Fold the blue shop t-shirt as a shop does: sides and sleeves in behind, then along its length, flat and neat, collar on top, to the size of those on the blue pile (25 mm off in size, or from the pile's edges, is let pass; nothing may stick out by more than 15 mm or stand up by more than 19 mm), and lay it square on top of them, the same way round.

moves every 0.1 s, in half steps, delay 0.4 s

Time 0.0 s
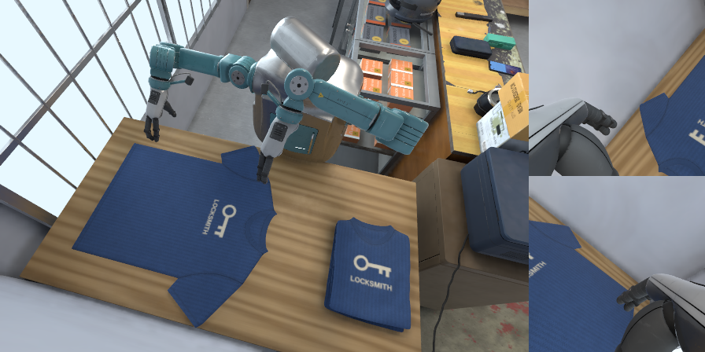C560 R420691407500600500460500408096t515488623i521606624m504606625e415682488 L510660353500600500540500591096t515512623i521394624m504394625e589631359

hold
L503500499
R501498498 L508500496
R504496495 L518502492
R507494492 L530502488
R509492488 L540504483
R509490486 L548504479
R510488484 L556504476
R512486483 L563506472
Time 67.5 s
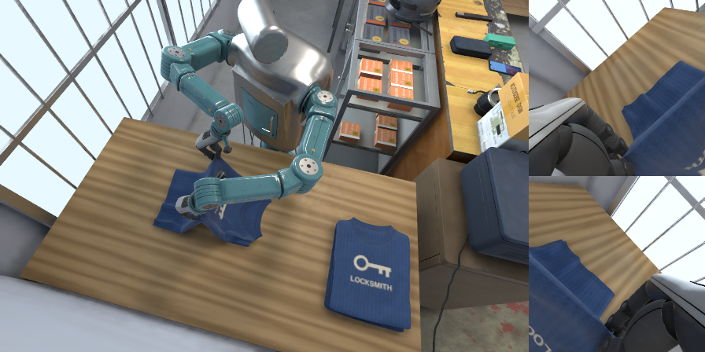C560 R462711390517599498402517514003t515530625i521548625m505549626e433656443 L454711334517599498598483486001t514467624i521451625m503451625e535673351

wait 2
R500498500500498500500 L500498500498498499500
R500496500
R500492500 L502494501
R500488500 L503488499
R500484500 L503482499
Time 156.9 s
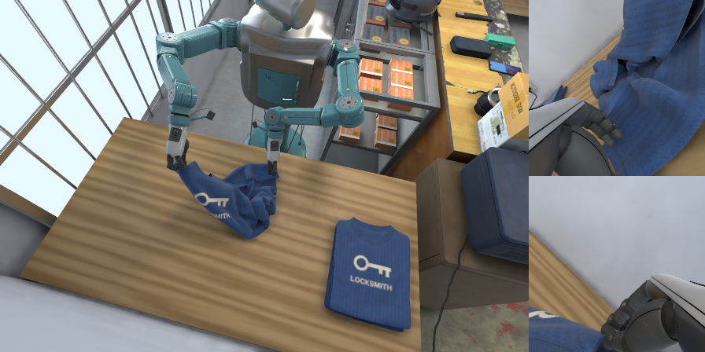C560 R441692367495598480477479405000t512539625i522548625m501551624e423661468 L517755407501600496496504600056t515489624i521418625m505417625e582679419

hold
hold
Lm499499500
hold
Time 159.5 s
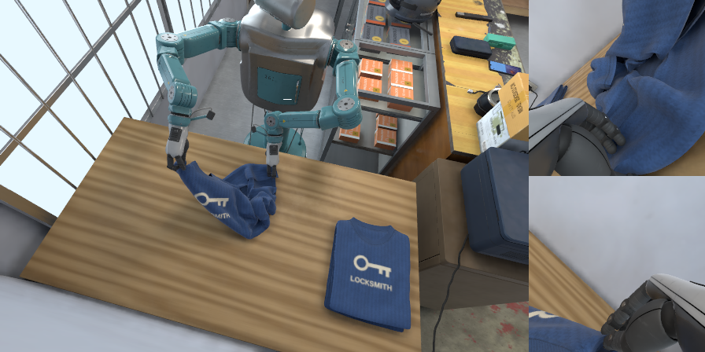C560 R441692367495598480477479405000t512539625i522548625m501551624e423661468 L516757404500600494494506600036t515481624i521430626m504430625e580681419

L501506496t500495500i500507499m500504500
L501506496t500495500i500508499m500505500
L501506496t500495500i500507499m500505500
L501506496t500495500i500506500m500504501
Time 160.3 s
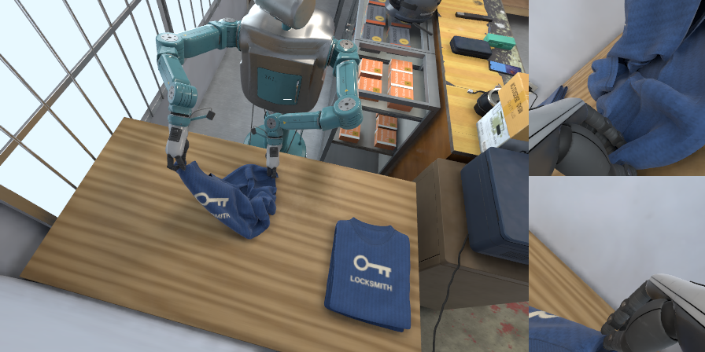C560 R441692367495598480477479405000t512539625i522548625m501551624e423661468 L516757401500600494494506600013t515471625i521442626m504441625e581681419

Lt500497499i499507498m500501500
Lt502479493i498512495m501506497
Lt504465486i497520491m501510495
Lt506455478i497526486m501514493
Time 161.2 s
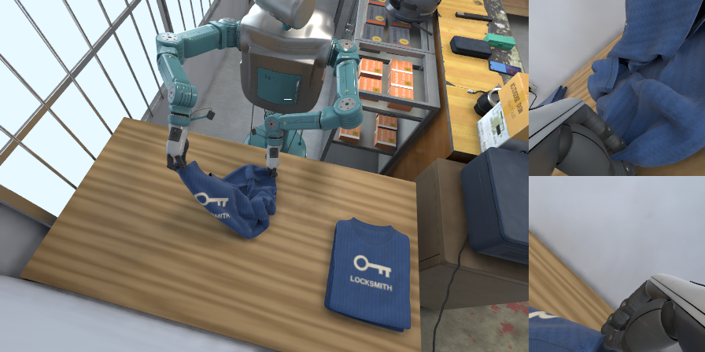C560 R441692367495598480477479405000t512539625i522548625m501551624e423661468 L516757401500600494494506600003t515468625i521451625m504449624e581681419

R500498500 L503504499m503512494
R501496503 L505498498
R500494506 L505488498t506456477
R500490513 L505476498500502500500m500513493
R499484519 L507462498500504500500e513470500
R500482523 L509452499
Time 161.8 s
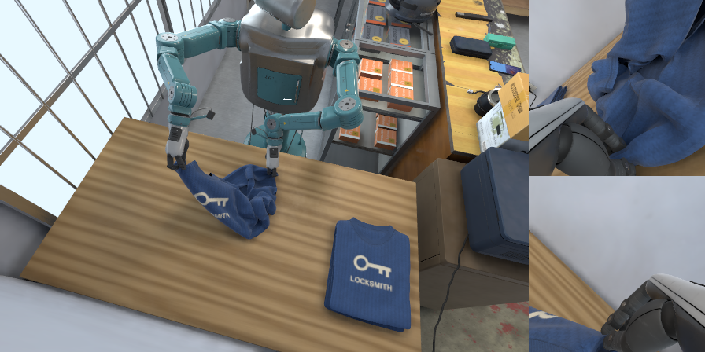C560 R441692367495598480477479405000t512539625i522548625m501551624e423661468 L516757401500600494495506600002t515468625i521450625m504450625e581681419

R499480527 L510444497500504500500
R498476529498500499500e483482524 L512436496501504498500e514482503
R498472533 L517428495501506498500e530452507
R500472536 L521424495500506500500e535440510
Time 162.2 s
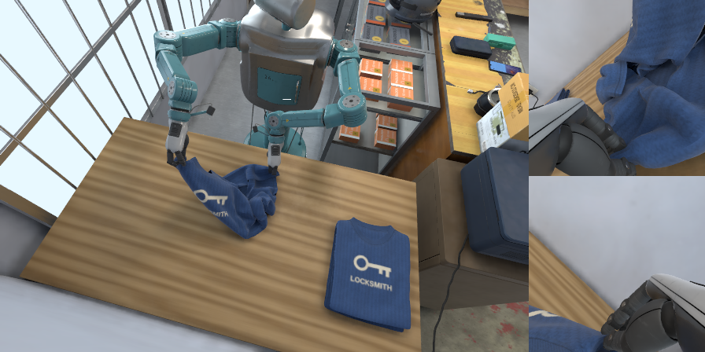C560 R441689370495598480477479405000t512539625i522548625m501551624e421660470 L518751400500600494496506600002t516468625i521450625m506450625e583677419

R498470540 L528420493497506501500
R498470542 L532422493497506501500
R498470546499500502500 L539418493497506501500
R497470548 L543416492496508499500
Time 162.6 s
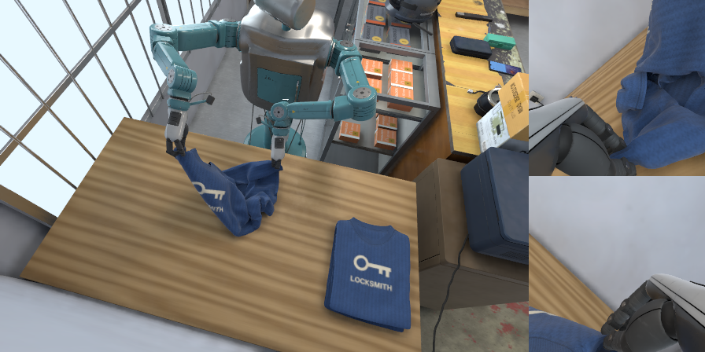C560 R440684377495598479477478405000t512539625i522548625m501551624e417657475 L521736399501600494500506600002t516468625i521450626m507450625e589670420

R497470550 L550416493496508499500e564460530
R496472552500500500500 L554418492496508501500e568462535
R495474554498500499500 L557418491496508501500
R493474553 L560420492496506501500
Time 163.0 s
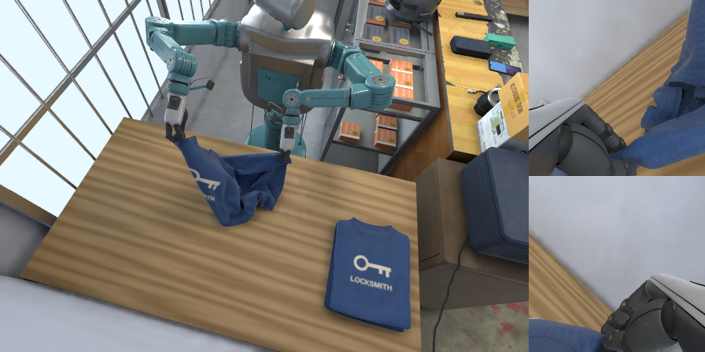C560 R440678386494597478477477405000t512539625i522548625m501551624e413654481 L528719398499600492504508600002t516467625i521450626m507450625e600660423

R493476553 L560422492496506501500
R493478553500500500500 L562424495494508500500
R493478553 L562426495494508500500
R493480553 L559430496494506500500e549494541
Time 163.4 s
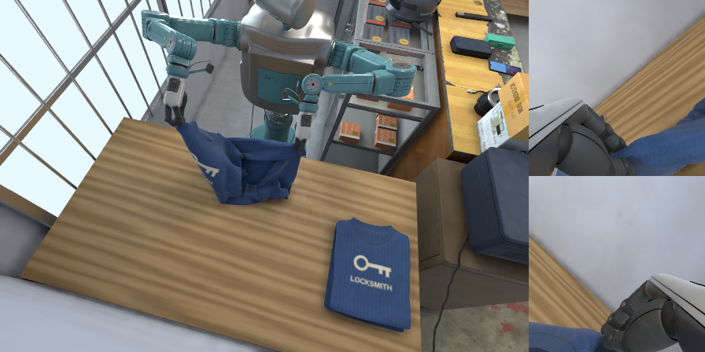C560 R439672397494597477477476406000t512539625i522548625m501551624e409653489 L540701396499599488510512599002t516467625i521450626m507450625e615652430

R494482551500500500500 L555434496494506500500
R494484547 L552438498494506500500
R493484542e490498535 L549442499493506502500
R494486540499500502500 L547446500493504502500
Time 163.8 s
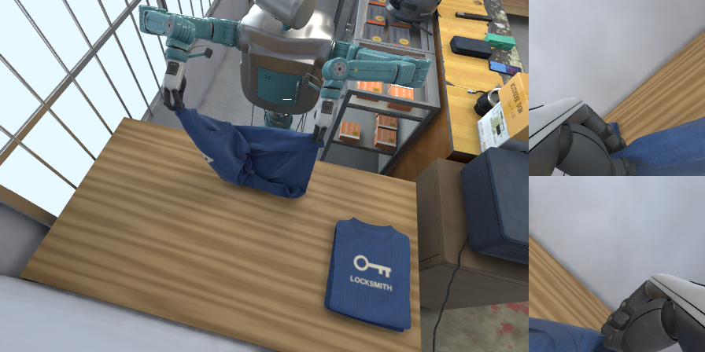C560 R438667409494597476477476406000t512539625i522548625m501551624e405653497 L553685394497599484515516597002t516467625i521450626m507450625e629651439

R494488538 L542452501494504500500
R494490534500500500500 L536458500496504501500
R494490528 L532466499496504501500
R496492522 L526472499
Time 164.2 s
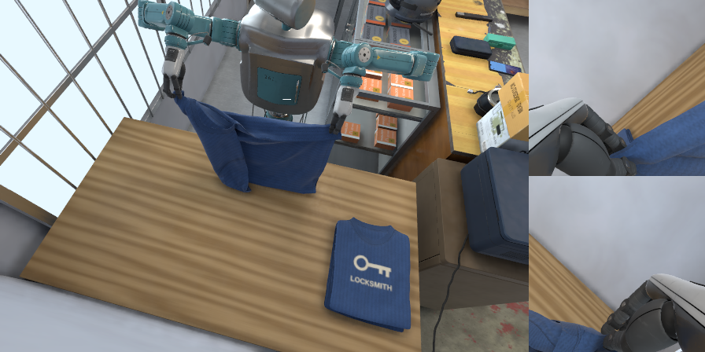C560 R436663419494597476477475406000t512539625i522548625m501551624e402653504 L564672394496598479520521596002t517467625i521450626m507450625e637652446

R498494516 L520478499498502499500
R498496510 L513486500
R498498506 L506492500
hold
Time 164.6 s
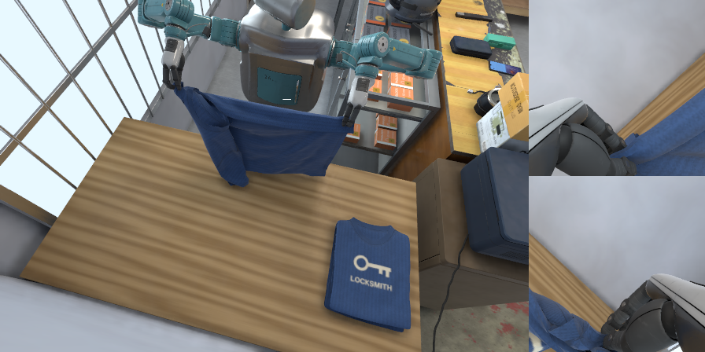C560 R435661426494597475477475406000t512540625i522548625m501551624e400654510 L571663394494597476522525594002t517467625i521450626m507450625e642653451

hold
hold
hold
hold
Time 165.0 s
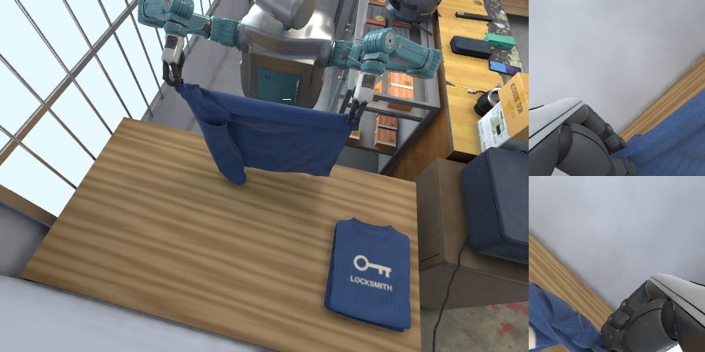C560 R435661428494597475477475406000t512540625i522548625m501551624e400654511 L573661394494597475523525594002t517467625i521450626m507450625e643654452

hold
hold
hold
hold
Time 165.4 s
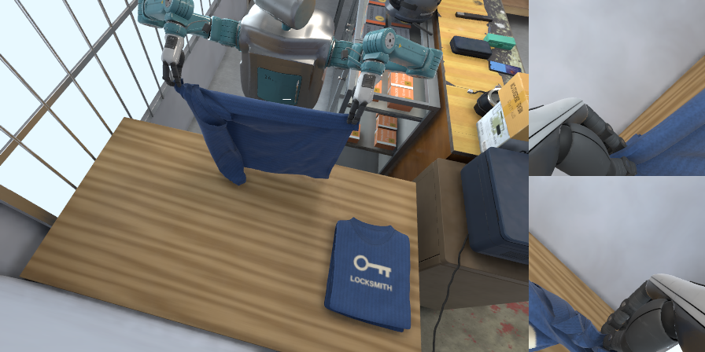C560 R435661428494597475477475406000t512540625i522548625m501551624e400654511 L573661394495597475523525594002t517467625i521450626m507450625e643654452

hold
hold
hold
hold
hold
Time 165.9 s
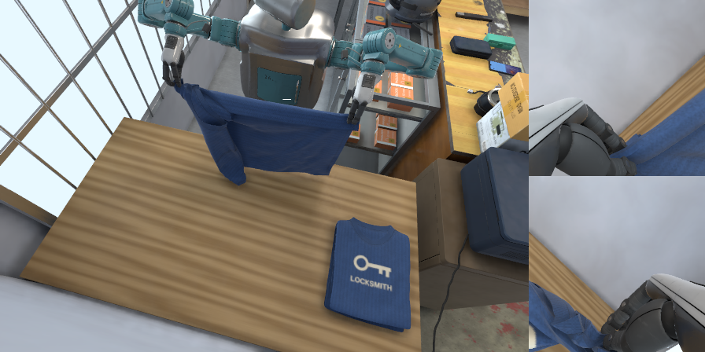C560 R435661428494597475477475406000t512540625i522548625m501551624e400654511 L573661394495597475523525594002t517467625i521450626m507450625e643654452

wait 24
R499498502500502500500
R499498502500504500500 L501498503
R499498504499508497500
R498500506499512496500 L502498505
R497498508502514494500 L502498507
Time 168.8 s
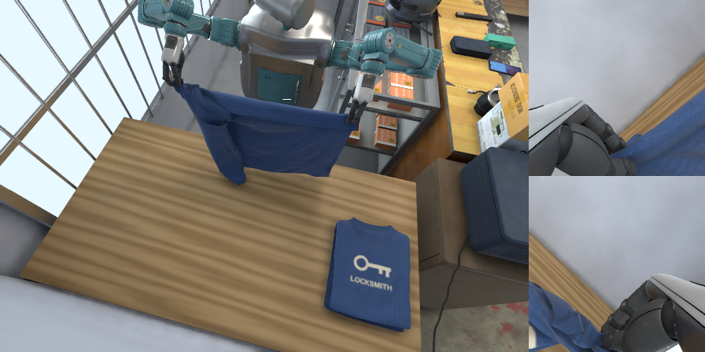C560 R435661428494597475477475406000t512540625i522548625m501551624e400654511 L573661394495597475523525594002t517467625i521450626m507450625e643654452

R499498508503518492500 L501498509
R498498510503522492500 L501498509
R497498509503524492500 L503498510
R496496511503526491500 L502498511
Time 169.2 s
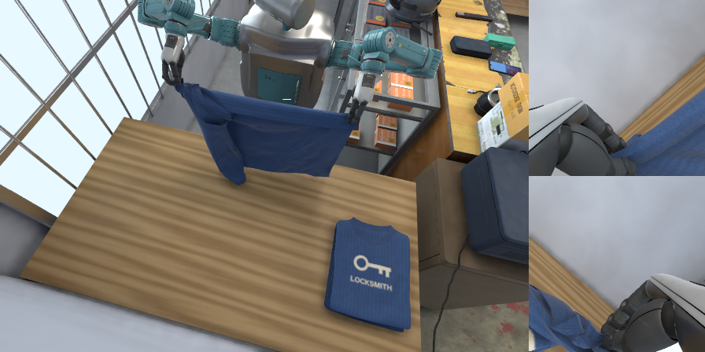C560 R435661428495597475471475408000t512540625i522548625m501551624e400654511 L573661394495597475523525594002t517467625i521450626m507450625e643654452

R495496513504528489500 L502498511
R497496514502530488500e508484496 L502498513
R497496514503532486500e510480497 L502496513
R496496516505534487500 L503496516
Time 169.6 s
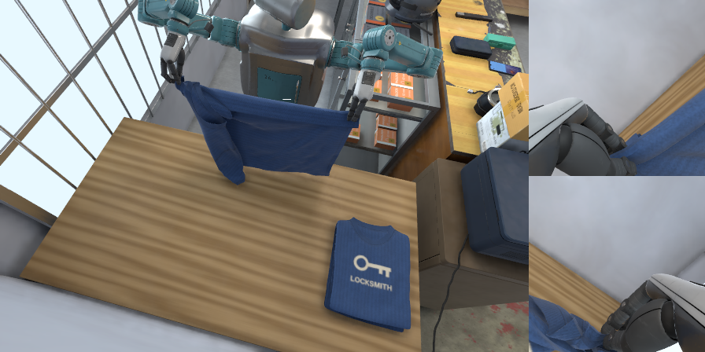C560 R435660430497598478456479413000t512540625i522548625m501551624e401652510 L574660396495597475523525594002t517467625i521450626m507450625e644654453

R495498515505534487500 L503496516
R496498516505534487500 L502496513
R496496516505536487500 L502496513
R496496516505536487500 L503496516
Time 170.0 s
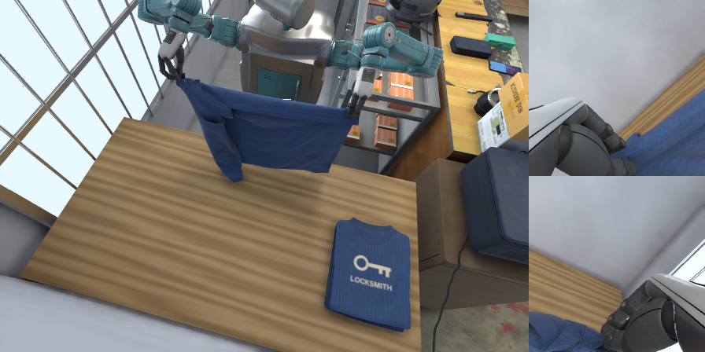C560 R434659433502598480436486425000t512540625i522548625m501551624e403648508 L574660399495597475523525594002t517467625i521450626m507450625e644654453

R496496516505536487500 L503496516
R496496518503536486500e512480502 L501496515
R494496517503536486500e514472514 L501496515e507496511
R495496515505534487500e515468516 L503496516
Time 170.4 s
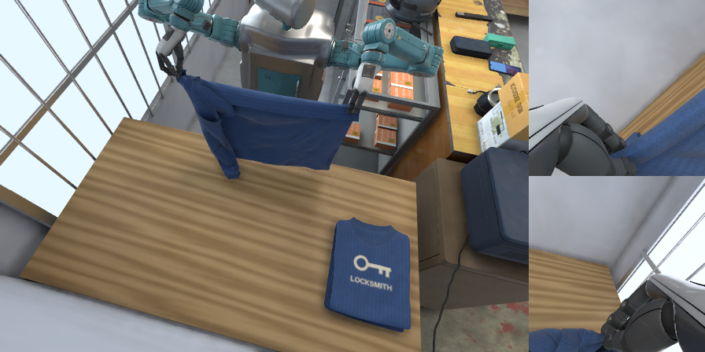C560 R434659437507598482418496443000t512540625i522548625m501551624e405645506 L574659402494597475523525594002t517467625i521450626m507450625e645654454

R496496516505532487500e515468516 L503496514
R497496514504530489500e515472516 L502498511
R497498514504530489500e514476514 L500498511
R495498513502528488500e512480513 L500498511e501508496
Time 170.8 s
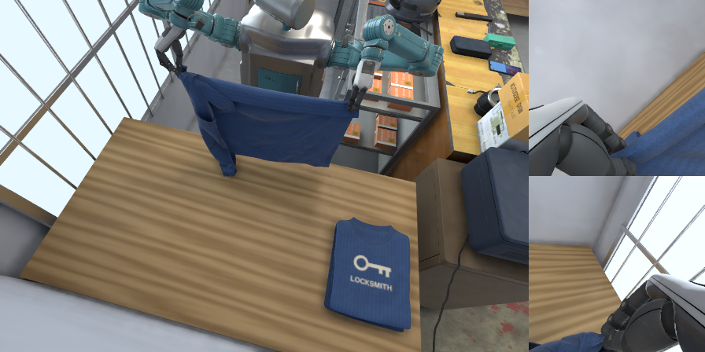C560 R433658440513598482406507468000t512540625i522548625m501551624e407641507 L575658405495597475523525594002t517467625i521450626m507450625e645653456

R496496511502524490500e510482512 L502496511e500510494
R498498510503522492500e512484509 L502498511
R498498510503520492500e511486506 L501498509500500500500
R497498508502516494500e508488507 L500498506
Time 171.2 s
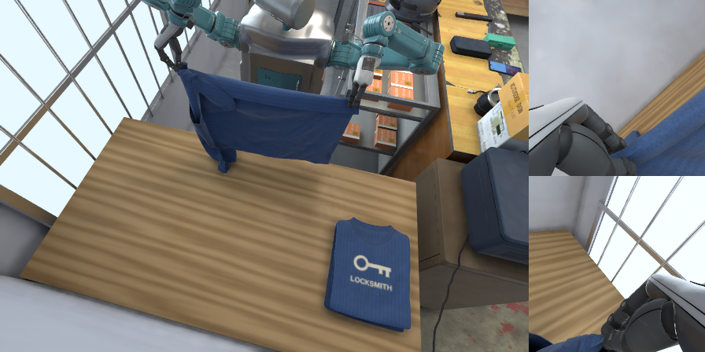C560 R432658443518597482402516490000t512540625i522548625m501551624e411635510 L575658408495597475523525594002t517467625i521450626m507450625e646653457

R498498506502512494500e507490505 L501498504
R499498504501508496500 L501498504
R499500502501506498500
R499500502
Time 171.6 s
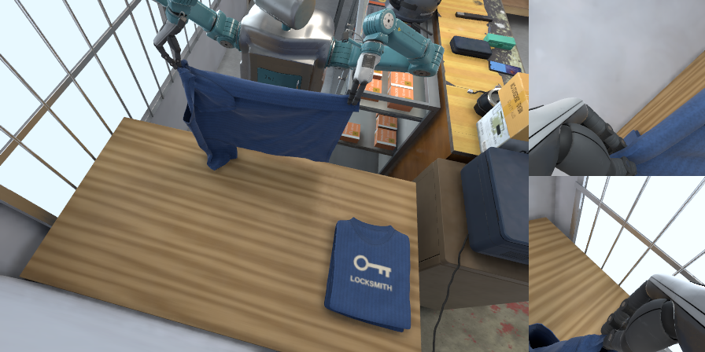C560 R432657445521596480403523507000t512540625i522548625m501551624e413632512 L575657410494597475523525594002t517467625i521450626m507450625e646654456

hold
hold
hold
hold
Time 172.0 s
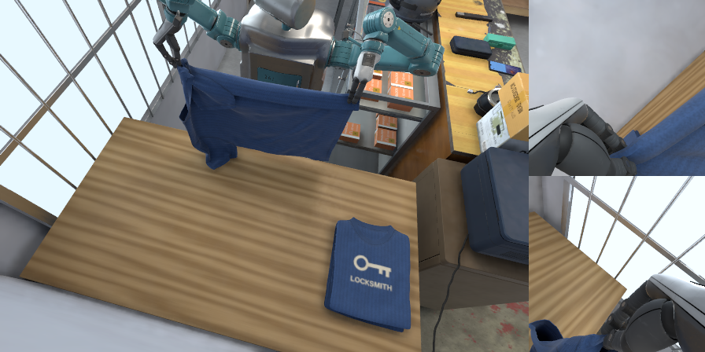C560 R432657446523595479405526514000t512540625i522548625m501551624e414631513 L575657411494597475523525594002t517467625i521450626m507450625e646654456

hold
hold
hold
hold
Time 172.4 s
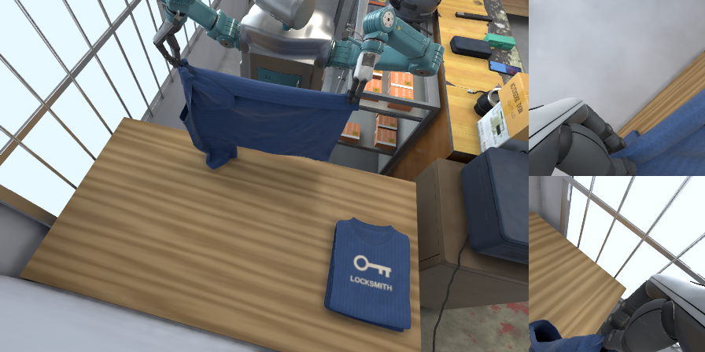C560 R432657446523595479405526515000t512540625i522548625m501551624e414631513 L575657411494597475523525594002t517467625i521450626m507450625e646654456

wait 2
R499498497 L501498498497500501500
R498496495497500501500 L500496494
R498492489495500502500 L498494487496500501500
R495490483492500504500 L496490482493500502500
R496486477490498505500 L496486475490500503500
R495484473485498505500 L496482469489500502500
R495480466483498506500 L494480464487500502500
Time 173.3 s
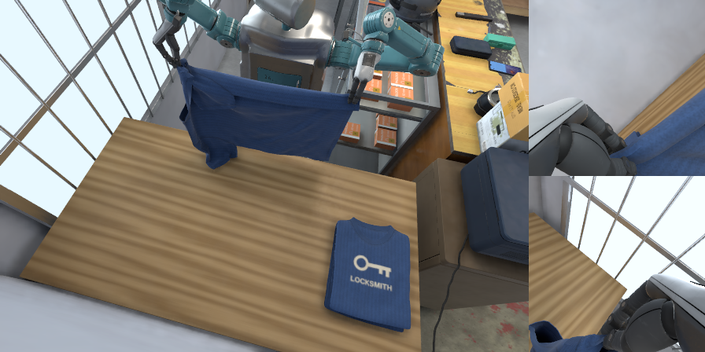C560 R432656445522595478404526514000t512540625i522548625m501551624e414630512 L575656410494596474523527594002t517467625i521450626m507450625e646654456

R492478463482498508500 L494478459484500503500
R492476459479496510500 L493476455483502505500
R491476454478496509500e501504485 L493474450482500504500
R491474450478496509500e500506483 L491474448479500505500
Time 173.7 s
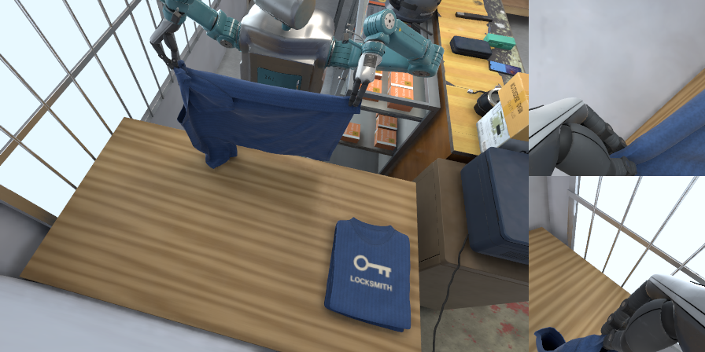C560 R431653440520593470404524511000t512540625i522548625m501551624e415630511 L574653404492594467522534591002t517467625i521449626m507450625e645653455

R489474447475496510500 L491472443479500505500
R490472445472496511500 L490472439479500505500
R489472443472496511500 L489472436477500504500e490498488
R487474438472496511500e498512476 L490474435476500506500e491500488
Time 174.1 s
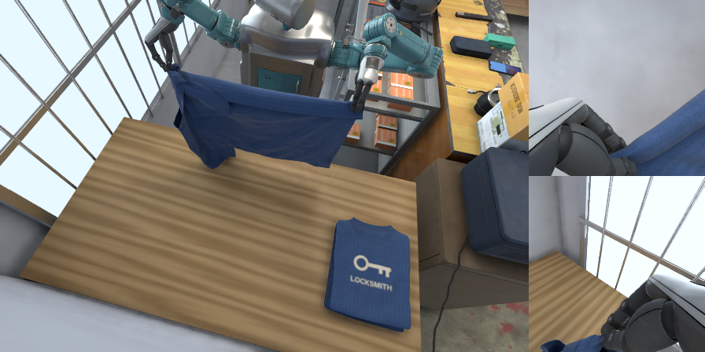C560 R429648430515589457402519505000t512540625i522548625m501551624e415630509 L572648394490589456521545587002t517467625i521449626m507450625e644653453

R488476434471496511500e493522468 L490474435476500508500e488504485
R487478431471498511500e494522464 L487478429475500506500t504457478e486506480
R485478431473500509500 L487478429473500505500e485510477
R485480431473500509500 L487480429474500507500i496529484e483510477
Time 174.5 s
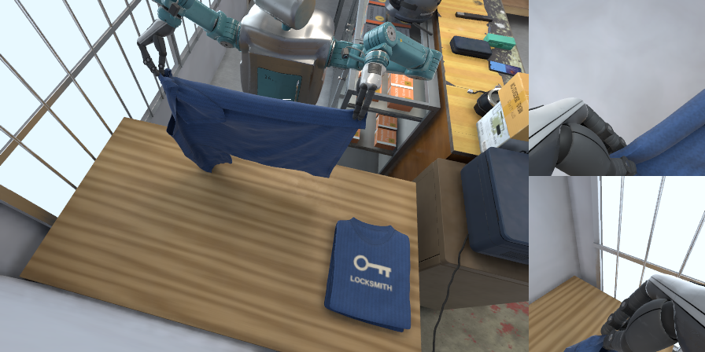C560 R426642417510580441401511499000t512540625i522547625m501551624e416630505 L570641380487581443520559578002t517466625i521449626m507450625e641653450

R486482429473500509500 L488482428474500507500e481510476
R486484427473500509500 L486484427474500507500e479510475
R484486426474500507500 L486486427474500507500
R484488428476500508500 L487488429475500506500
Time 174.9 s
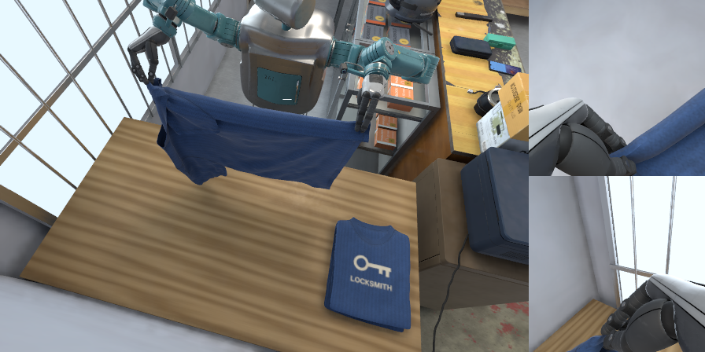C560 R423637402505568427400504496000t511540625i522547625m501551624e416634498 L567636365483569429517573566002t517466625i521449626m507449625e638654446

R486488429476500508500i496475486 L487490429475500506500
R487490431476500508500 L488490434476500506500
R486492433476502508500e522510463 L489492436476500506500
R485494437478502507500t509542477i496475485m504488494 L490492441478500507500
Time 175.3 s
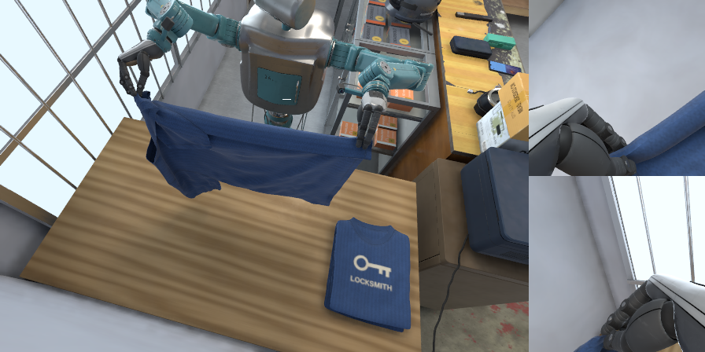C560 R420633386502553415400497496000t511540625i522547625m501551624e418636491 L563632349480554418513584552002t517466625i522449626m507449626e633656440

R486492439479500505500 L489494443479500505500
R486494444481500506500 L489494447482500504500
R489496449483500506500 L491496450482500504500
R490496456485500505500 L494496457483498505500e459522479
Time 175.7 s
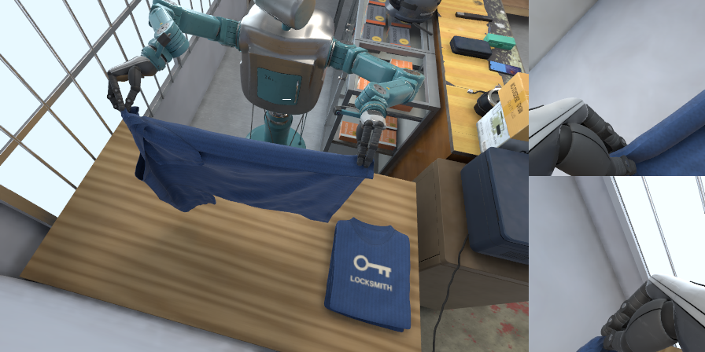C560 R417630370499539408401490497000t511539625i521547624m501551624e422638482 L560630334478539410509592537002t517466625i522448626m507449626e625660433

R491496461486502503500 L494498464486498503500
R492496469488502504500 L494494470489500502500
R494496475490500503500 L496498475491500501500
R495496483493500502500 L497498484
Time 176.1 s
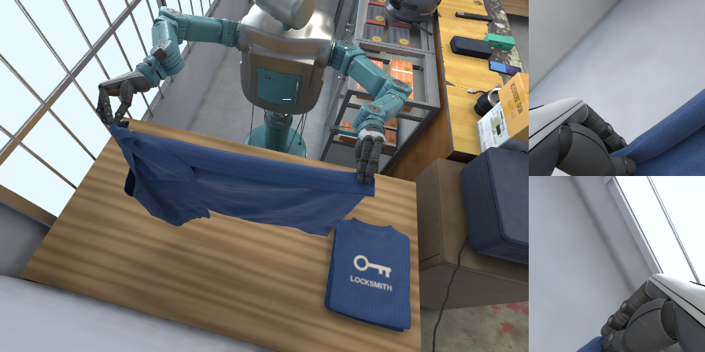C560 R415629359498527404401486498000t511539625i521546624m501551625e428642474 L558628323477526406506597525002t517465625i522448626m507449626e616666426

R497498490 L499498491496500501500
L501498496497500501500
hold
hold
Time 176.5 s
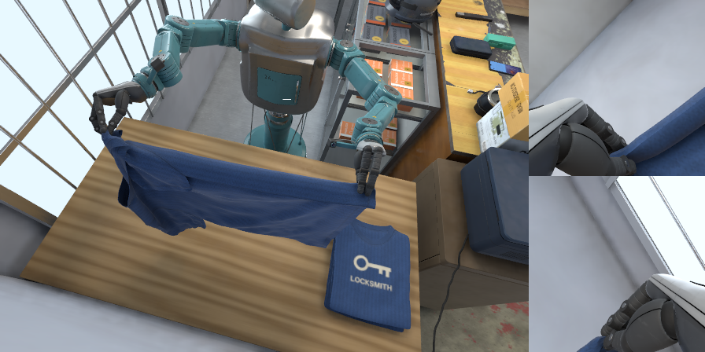C560 R413628352497519402401483499000t511539625i521546624m501551625e433646468 L557628317477519405505598518002t517465625i522448626m507449626e608669423

hold
hold
hold
hold
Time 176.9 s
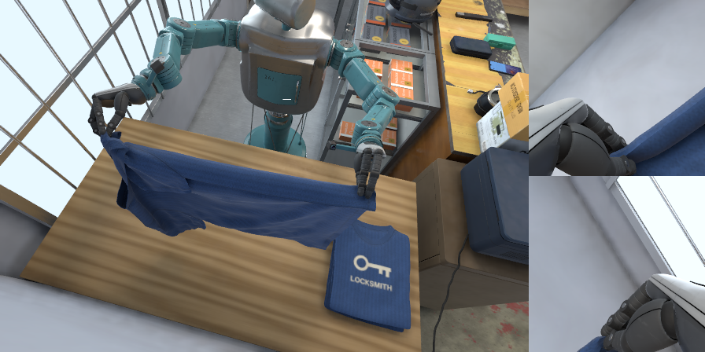C560 R413627351497518402401483500000t511539625i521546624m501551625e434646466 L557628316476518404505598517002t517465625i522448626m507449626e606670422

hold
L500500500
R498500499
hold
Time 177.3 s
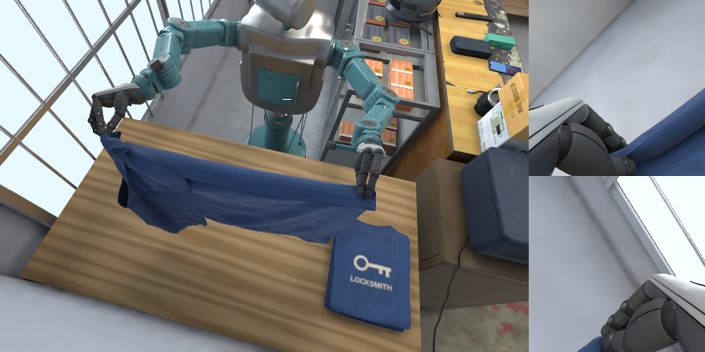C560 R413627351497518402401483500000t511539625i521546624m501551625e434646467 L557628316477518404505598517002t517465625i522448626m507449626e606670422

R500500500
hold
hold
hold
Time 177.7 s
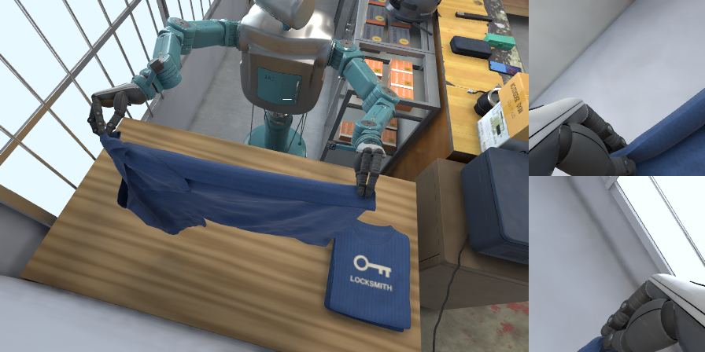C560 R413627351497518402401483500000t511539625i521546624m501551625e434646466 L557628316477518404505598517002t517465625i522448626m507449626e606670422

hold
hold
hold
hold
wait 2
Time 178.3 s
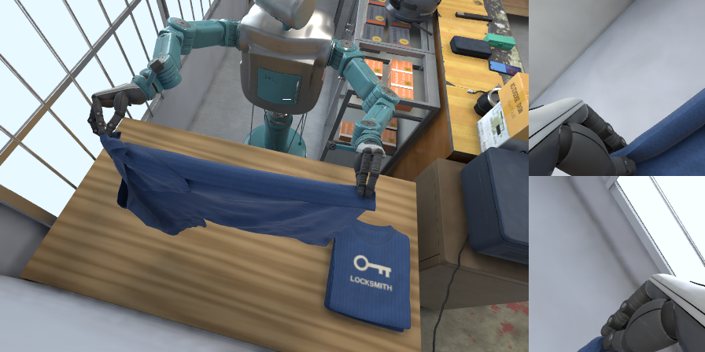C560 R413627351497518402401483500000t511539625i521546624m501551625e434646466 L557628316477518404505598517002t517465625i522448626m507449626e606670422

hold
B502500500
B509499500
B520496500
B533494501
B545492501
B553491501
B558490502
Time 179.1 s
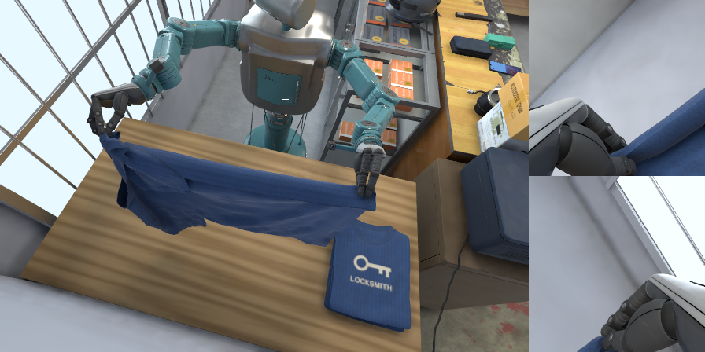C560 R413627350497518402401483500000t511539625i521546624m501551625e434646465 L556627315477518404505598517002t517465625i522448626m507449626e605670421

B560490502
B558490501
B552491501
B544492501
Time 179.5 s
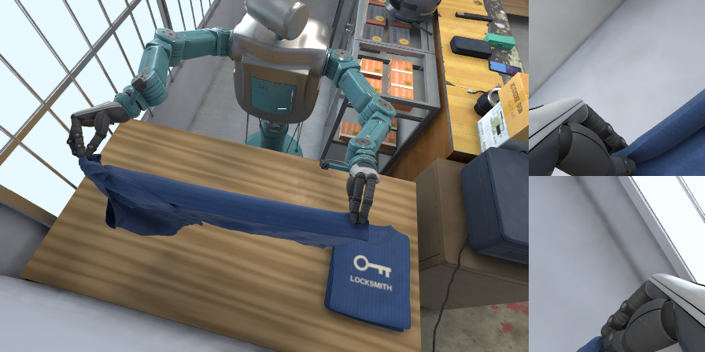C560 R405627332497518402401483499000t511539625i521546624m501551625e426646448 L549628297477518404505598517002t517465625i522448626m507449626e598670404

B534494501
B521496501
B508498500
hold
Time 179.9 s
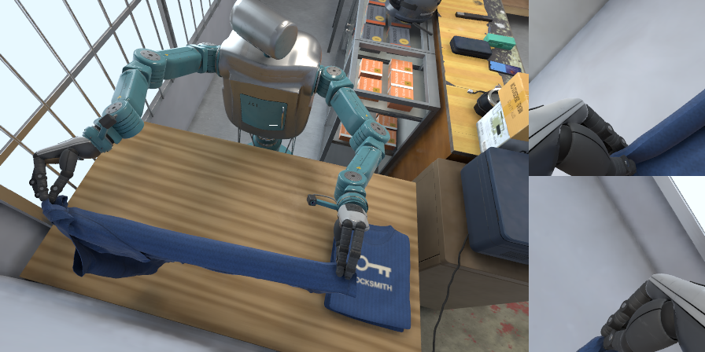C560 R395628307498519402401483499000t511539625i521546624m501551625e416646424 L539628273477518404505598518002t517465625i522448626m507449626e588670381

hold
hold
hold
hold
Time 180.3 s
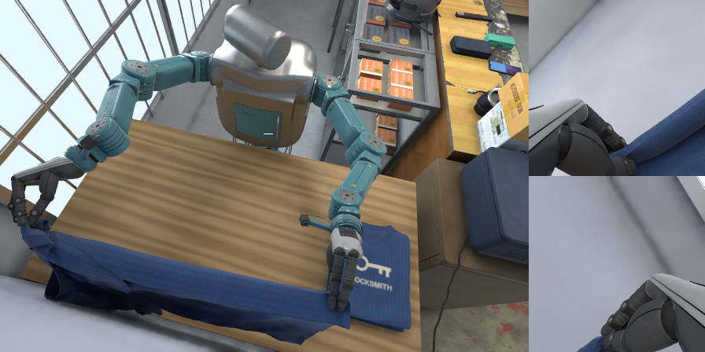C560 R391628297498519402401483499000t511539625i521546624m501551625e412646414 L535628263477518404505598518002t517465625i522448626m507449626e584670371

hold
hold
hold
R500500500 L500500500
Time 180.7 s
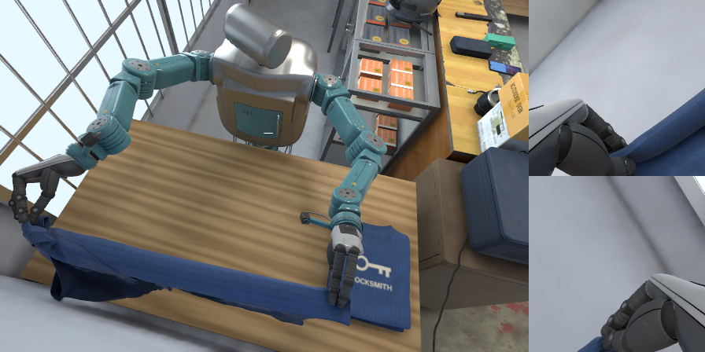C560 R392628298498518402401483499000t511539625i521546624m501551625e412646414 L536628264477518404505598517002t517465625i522448626m507449626e584671371

hold
hold
hold
hold
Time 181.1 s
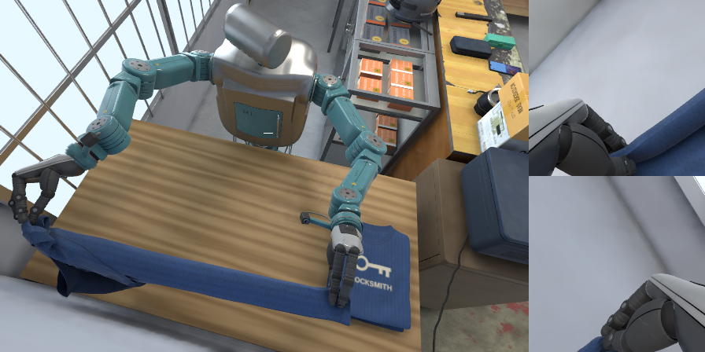C560 R392628298498518402401483499000t511539625i521546624m501551625e412646414 L536628264477518404505598517002t517465625i522448626m507449626e584670371

hold
hold
hold
hold
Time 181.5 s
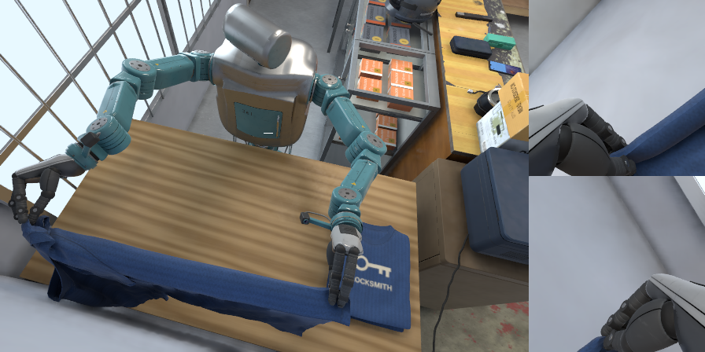C560 R392628298498518402401483499000t511539625i521546624m501551625e412646414 L536628264477518404505598517002t517465625i522448626m507449626e584671371

hold
hold
hold
hold
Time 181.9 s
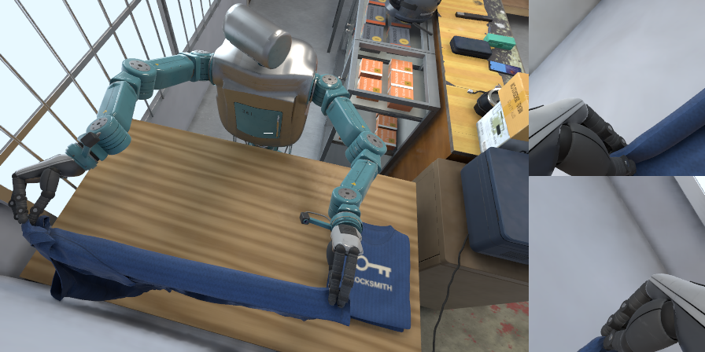C560 R392628298498518402401483499000t511539625i521546624m501551625e412646414 L536628264477518404505598517002t517465625i522448626m507449626e584671371

hold
hold
hold
hold
